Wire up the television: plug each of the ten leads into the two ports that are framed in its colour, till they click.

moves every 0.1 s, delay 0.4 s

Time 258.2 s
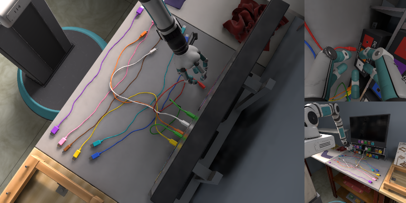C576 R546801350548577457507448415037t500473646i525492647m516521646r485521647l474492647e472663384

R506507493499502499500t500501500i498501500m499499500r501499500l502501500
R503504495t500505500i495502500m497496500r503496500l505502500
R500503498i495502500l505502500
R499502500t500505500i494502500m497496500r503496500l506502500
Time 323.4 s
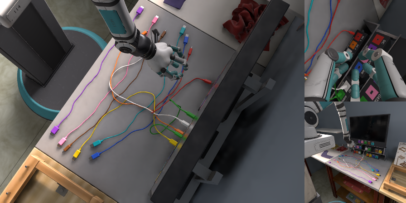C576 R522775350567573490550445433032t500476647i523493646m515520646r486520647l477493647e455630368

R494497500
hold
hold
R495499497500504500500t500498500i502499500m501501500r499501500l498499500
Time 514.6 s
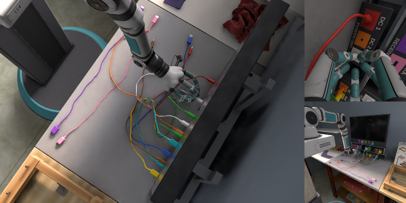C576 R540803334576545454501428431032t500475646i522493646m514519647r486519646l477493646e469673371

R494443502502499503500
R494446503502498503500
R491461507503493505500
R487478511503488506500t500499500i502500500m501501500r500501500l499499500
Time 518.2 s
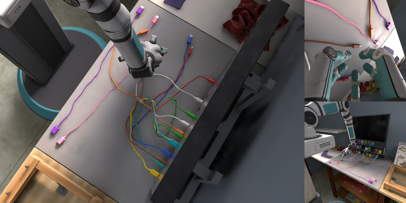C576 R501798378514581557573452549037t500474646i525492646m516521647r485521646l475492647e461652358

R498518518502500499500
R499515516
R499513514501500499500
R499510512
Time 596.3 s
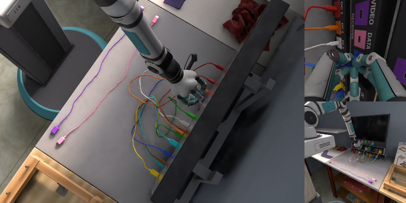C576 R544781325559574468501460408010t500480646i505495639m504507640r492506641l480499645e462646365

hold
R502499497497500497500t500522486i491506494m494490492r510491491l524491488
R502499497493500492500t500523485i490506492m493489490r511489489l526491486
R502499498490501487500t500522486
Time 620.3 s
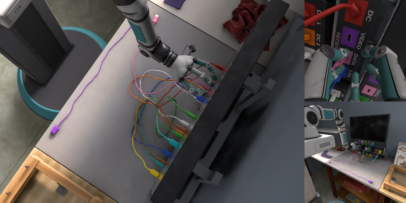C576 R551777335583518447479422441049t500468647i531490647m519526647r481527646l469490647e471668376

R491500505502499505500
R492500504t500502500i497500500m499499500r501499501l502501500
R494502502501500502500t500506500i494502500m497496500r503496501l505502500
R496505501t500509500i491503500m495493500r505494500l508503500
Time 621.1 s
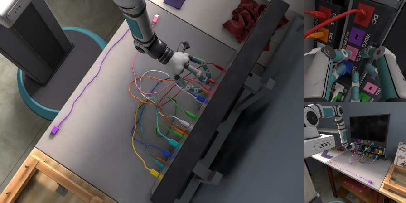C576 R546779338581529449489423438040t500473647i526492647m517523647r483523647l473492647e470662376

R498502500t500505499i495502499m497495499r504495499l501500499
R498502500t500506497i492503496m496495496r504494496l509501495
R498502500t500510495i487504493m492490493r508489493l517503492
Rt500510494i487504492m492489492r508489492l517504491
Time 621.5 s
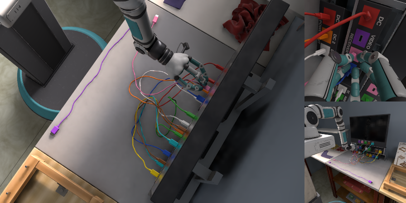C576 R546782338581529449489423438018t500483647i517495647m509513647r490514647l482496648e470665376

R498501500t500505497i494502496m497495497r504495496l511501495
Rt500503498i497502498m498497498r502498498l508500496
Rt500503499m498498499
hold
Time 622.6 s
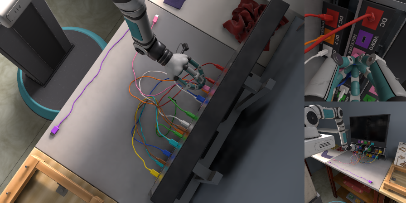C576 R546783339581529449489423438006t500488645i510497644m506509644r493509644l486498646e471666376

R503495498t500503499i496501498m498497499r502497499l508500497
R504494498t500503498m498497498
R504494498t500504498i496502498m498496498r503497498l509500496
R504494498t500505497i494502497m497495497r504495497l511501495
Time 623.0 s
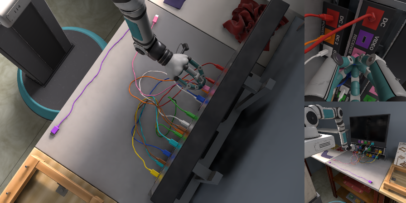C576 R546783338581530449489423438006t500488645i509497645m506508644r494508644l486498646e470666376

Rt500506497i493503496m496494496r505495496l512502494
R504495498499499498500t500507496i492503495m495493495r505494495l513502493
Ri491504494m494493495r506493495l514502493
Rt500508495i490504493m494492494r506492494l515502492
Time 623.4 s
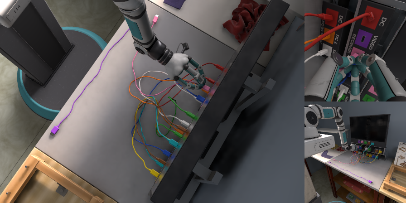C576 R546782338581530449489423437006t500488646i510496645m506508645r494508645l486497646e470665377

R504497498t500509495i489504493m493491493r507492493l516503491
Ri488504493m493490493r507491493l517503491
R505497498t500510494i487505492m492489492r508490492l518503490
R507497497
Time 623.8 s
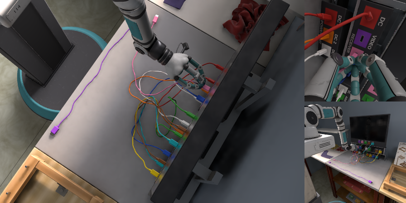C576 R546782338581530449489423438004t500489645i509497644m506508644r494507644l486498645e470665376

R509496497i487505491
R510495496
R512495494
R513495493
R513497493
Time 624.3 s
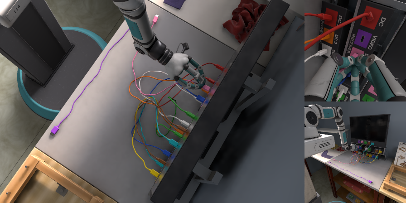C576 R546782338581530449489423438003t500489645i508497644m505507644r494507644l486499645e470665377

R514497492
R516497492
R518496491
R520495489
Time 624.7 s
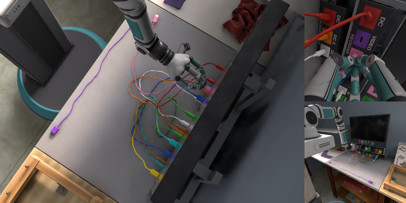C576 R547782338581530449490423438003t500489645i508497644m505507644r495507644l487499645e470665376

R521495488
R501501498500500500500
hold
hold
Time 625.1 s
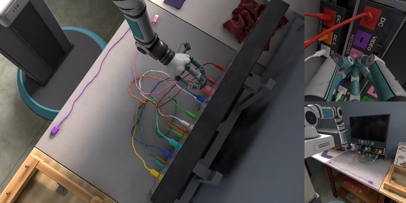C576 R547782338580531449490423437003t500490644i508497644m505507644r495506643l486499644e470665376

hold
hold
hold
R502499497t500507496i490504493m493491493r506492494l516502492
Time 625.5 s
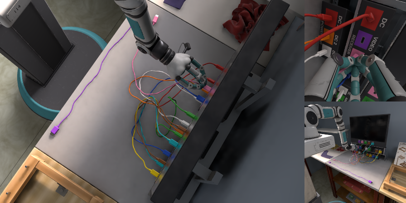C576 R547783338580532449491423437003t500490644i508497644m506507644r495506643l487499645e471664377

R500499498501500500500t500498499i500500498m500500498r500501499l505498497
R498499500501500501500t500486501i514496501m508511501r491512502l491494500
R496498501501499502500t500482502i519494502m511515502r488517503l486492501
R492497504502499504500t500483502m509513503l485492502
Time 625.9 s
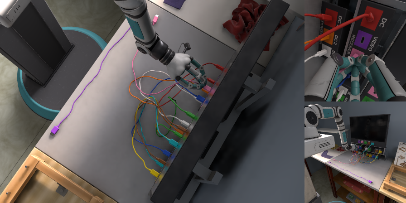C576 R547782338580532449490423437003t500490645i508497644m506508644r495506643l487499645e470664377

R490493505503500505500t500492501
R487491507504500506500t500498500l496499501
R486487508505500508500t500501500
R485479509507500510500l501501500
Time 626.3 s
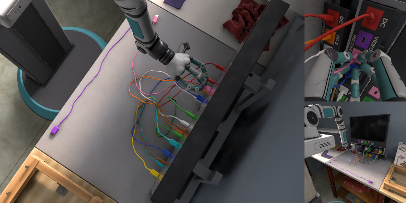C576 R546782339579536450494424435036t500472646i524492646m515520646r485521646l475492646e470661377

R483471511508499512500
R482472515507494512500
R482478519506489510500
R483490520504485507500
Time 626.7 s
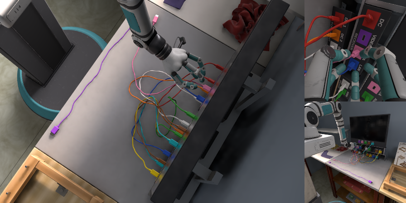C576 R540777342574549453502429430042t500470646i528491646m517523647r483524646l471491647e467648378

R485499520502483505500t500498500i501500500m501502500r499501500l499499500
R487503520501482503500
R488502520501481501500t500499500
R488503520501481501500l499500500
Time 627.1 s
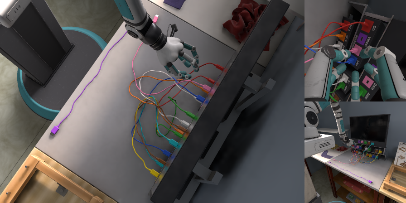C576 R533769351571563468523436426042t500471646i528491646m517523647r483524646l472491647e459632378

R489504520500481501500
R488505520500482501500
R488506520501482501500
R489507520501481501500
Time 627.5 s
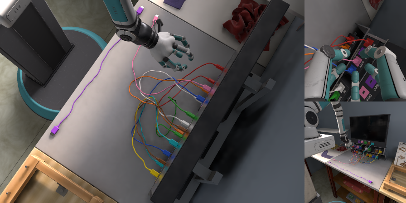C576 R528770360575565489544438435045t500469646i529491646m518525647r482525646l471490647e457630375

R489508520500481501500
R489508520500481501500
R488507520500482501500
R488508520500482501500
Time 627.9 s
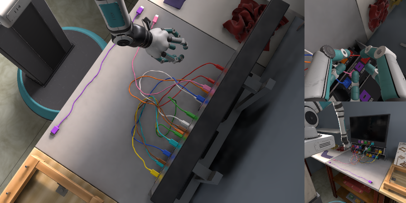C576 R523773370574567510562439450045t500469646i529491646m518525647r482525646l471490647e457632371

R488508520500481501500
R488508520500481501500
R488508520499482501500
R488509521499482501500
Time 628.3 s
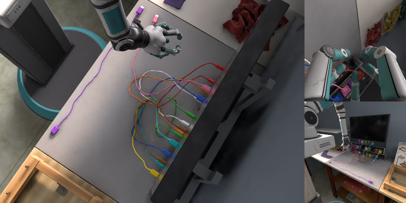C576 R518777379567568529574440469045t500469646i529491646m518525647r482525646l471490647e458635368

R489509521499481501500
R489509520500481501500
R488510520500482501500
R488511520499482501500
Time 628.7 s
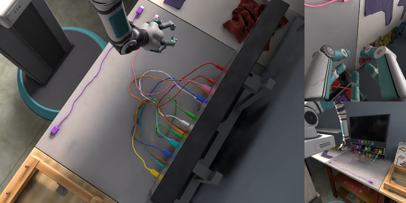C576 R513782389556570545580441491045t500469646i529491646m518525647r482525646l471490647e459638368

R487512520499482501500
R489514519499483501500
R490516516499485500500
R493518511500489500500
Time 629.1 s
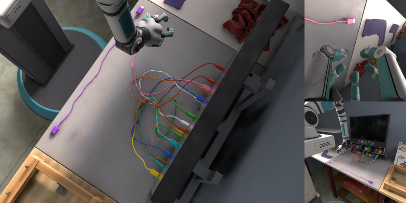C576 R508786398540571558580442515045t500469646i529491646m518525647r482525646l471490647e462642369

R495518507500494500500
R497511503500497500500
R498503501
hold
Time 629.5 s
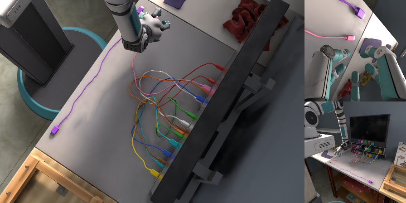C576 R504794405526572564576443533045t500469646i529491646m518525647r482525646l471490647e465649372

hold
R499507508500501500500
R498515516
R498518518501501500500
R499516516501502500500
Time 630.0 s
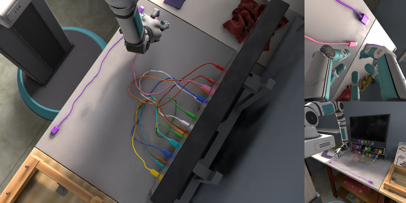C576 R503797406524572565575443535045t500469646i529491646m518525647r482525646l471490647e466652372

R500513515
R500510513501501499500
R500507512
R501505510
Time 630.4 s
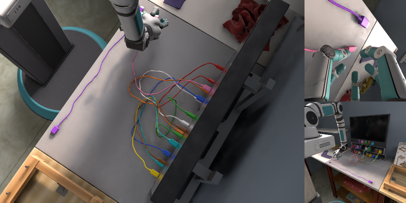C576 R503803412525571565575443533045t500469646i529491646m518525647r482525646l471490647e469659377

R501504506
R499503502t500501500i499500500m499498500r501499500l502501500
R499502500t500505500i496501500m497495500r503496500l505502500
R499501499t500508500i492502500m495492500r505493500l508503500
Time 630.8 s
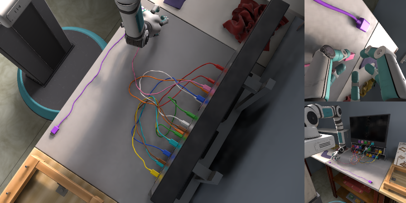C576 R504808418526571566575443532045t500469646i529491646m518525647r482525646l471490647e471663381

R499501499t500510500i490503500m493491500r506491500l510503500
R499501500t500503500i489504500m493491499r507491500l506501500
Rt500497500i495502500m496495499r503496500l500498499
Ri495502500m497496500r503495500
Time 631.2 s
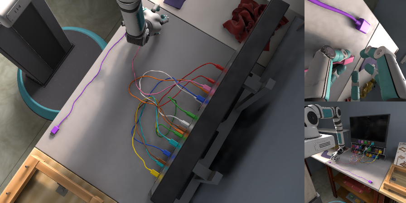C576 R504810419526571566575443532039t500473646i527491646m516522647r483523647l474492647e471665381

Rt500504499i497501498m498498498r502497498l507500497
Rt500509497i492503495m495493495r505493495l514503495
Rt500512495i488504492m493490492r508490492l518505492
Rt500511494i489504493m493491493r507491493l517502492
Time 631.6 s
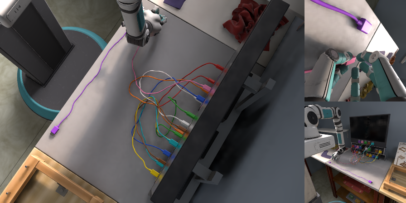C576 R504810419526571566575443532023t500476647i517494647m510513647r489515647l476494647e471665381

Rt500509495m495493495l515498493
Rt500508496i495504497r505495496
hold
hold
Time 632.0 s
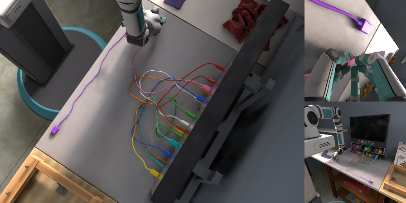C576 R504810419526571566575443532010t500480645i509496642m505507642r493507643l481501645e471665381

hold
R497490497500502500500t500509495i497504497r505494495l515497493
R496480494500505501500
R495471490501508501500
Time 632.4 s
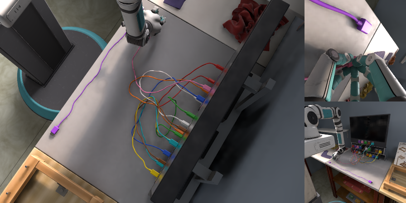C576 R504810419526571566575443532010t500480645i506495641m505507642r494507642l482502644e471665381

R493466487502511501500
R492465484502514501500
R492466483502516501500
R492470483503516501500
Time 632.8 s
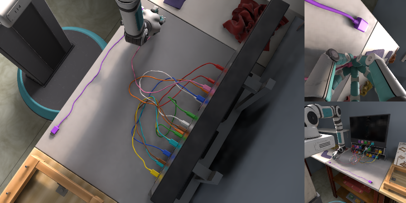C576 R503805418529571564578443528009t500481645i505495640m506507642r494507642l482502644e470658380

R492473483503516501500
R493476483502517500500
R493478483502517500500
R492480483503517500500
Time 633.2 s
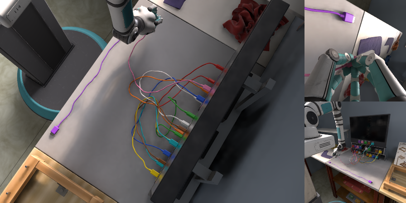C576 R501790410541570559582444508009t500481645i505495640m506507642r494507642l482502644e465644376

R493481483503517500500
R493482483503517500500
R494482482503517500500t500509496m494493495r505494495l515495493
R494483481502517500500
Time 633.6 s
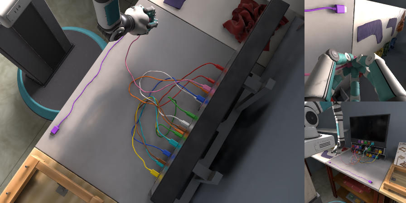C576 R499780403554568549582445485009t500480645i505495640m506507642r494507642l482502644e459635373

R494484480502517499500
R495485480503517499500
R496485479503517499500
R496485479502517499500
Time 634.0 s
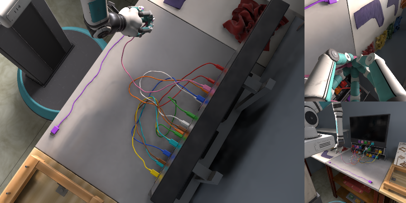C576 R497773395565566536575446462009t500480645i505495640m506507642r494507642l482502644e455628372

R496485478502517499500
R497487477502517499500
R497488477502517498500
R498488476502517498500
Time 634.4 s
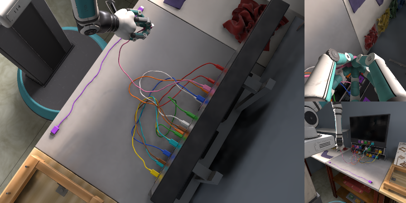C576 R495766385573565521563448442009t500480645i505495640m506506642r494507642l482502644e451623371

R498488475502517498500
R498489475502517498500t500510495l515495494
R499489474502517498500
R500490473501517498500
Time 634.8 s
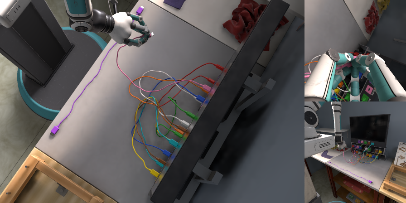C576 R495761375578563504545449427009t500480645i504495640m506506642r494507642l482502644e447619371

R502490472501517498500
R505490471501517498500
R508491469501517498500
R515492465501516498500
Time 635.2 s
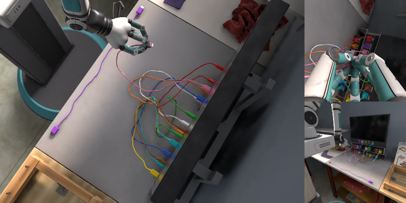C576 R495756363578561486523450416009t500480645i504495640m506506642r494507642l483502645e445616372

R522494463501514498500
R528498464500511498500
R531502468500507499500
R530504473
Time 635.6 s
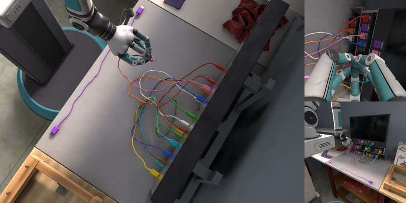C576 R498753349574559468500452412009t500480645i504495640m506506642r494507642l483502645e443614373

R527504478500502499500
R524505481
R523506483500501500500l515494493
R522507485500501500500
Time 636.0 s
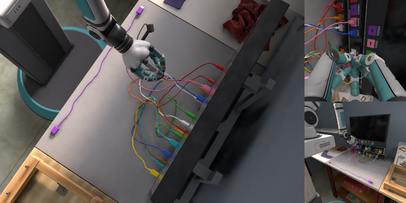C576 R511753334570558458487453413009t500480645i504495640m506506642r494507642l483502645e446618370

R521507486
R518506488
R514505491
R507503495
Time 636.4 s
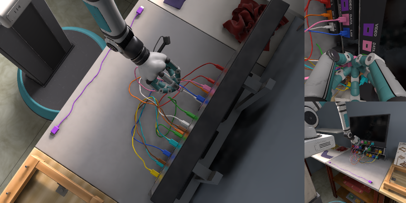C576 R523756326569558457485453413009t500480645i504495640m506506642r494507642l483502645e450624367

hold
hold
hold
R501498498502500502500
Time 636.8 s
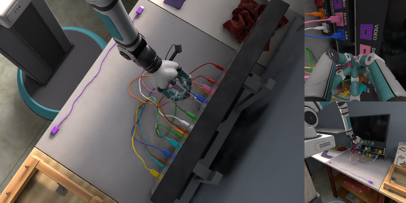C576 R531759322569558457485453413009t500480645i504495640m506506642r494507642l483502645e452628366

R503497497504500504500l515493494
R505497496505500505500
R505497495505499505500
R505496495505499505500
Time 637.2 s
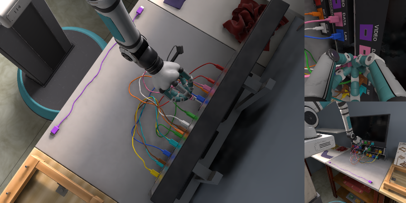C576 R531759322569558457485453413009t500480645i504495640m506506642r494507642l483502645e452628366

R505497495505500505500
R506497495504500504500
R506498495503500503500
R505498495502500502500
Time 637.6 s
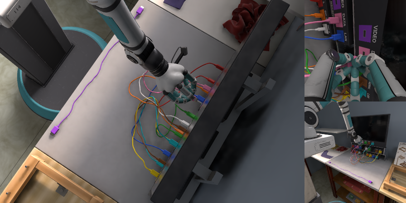C576 R533758320565566462489458410009t500480645i504495640m506506642r494507642l483502645e450626365

R504498496
R503499497
R503499497
hold
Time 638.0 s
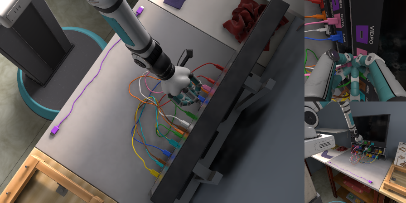C576 R537758318561571465491463408009t500480645i504495640m506506642r494507642l483502645e450626364

Rl516492493
hold
hold
R500499499498500497500t501516491i491507493m490488489r509489490l523495487
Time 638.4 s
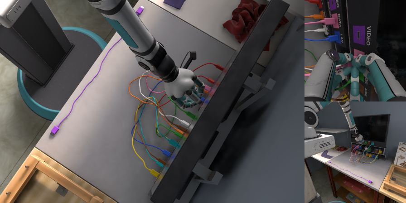C576 R538758317560572466492463407009t500480645i504495640m506506642r494507642l482502645e451627364

R500500500496500494500t501519489i488508490m488485486r512485487l527496484
R500500501494501491500i489508491m488485486l527496484
R500500501492501488500i493507494
R500500501491501486500t501519488r512485486
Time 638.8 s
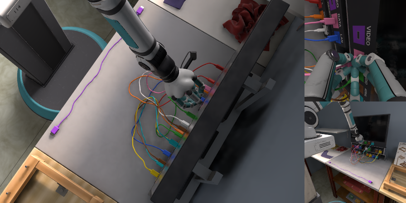C576 R538758317561571465491462408009t500480645i503495639m506506642r494507642l483501645e451627364

R499499501490501485500
R499498501490502485500
R499499501490502486500
R499499500490501486500
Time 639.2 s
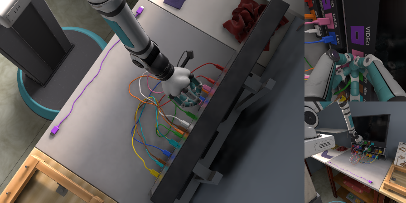C576 R538758317571557458484455412008t500480645i498495636m505504641r494506642l483502644e453631364

R499499500490501485500
R499498500490501485500
R499498500491501486500
R499498499494501491500
